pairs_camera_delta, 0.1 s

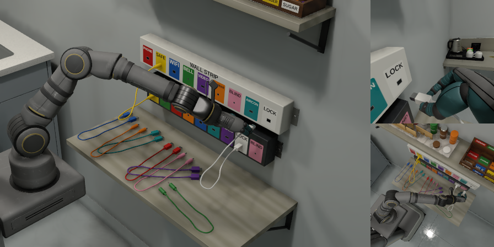R 178 18 1558, 52 27 81, 69 42 -58, 6, tips 14 26 104, 13 51 105, 5 38 55. Base. Camera 1139, 3 -83 -55

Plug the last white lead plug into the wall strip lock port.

position x=+23 y=-4 z=-8 rotation rx=+0.0 ry=-0.8 rz=-0.5 grip=-6 thumb thumb_x=+0 thumb_y=+7 thumb_z=-2 index index_x=+1 index_y=-7 index_z=-2 middle middle_x=+0 middle_y=+0 middle_z=+0 | base forward=+0 left=+0 turn_left=+0.0
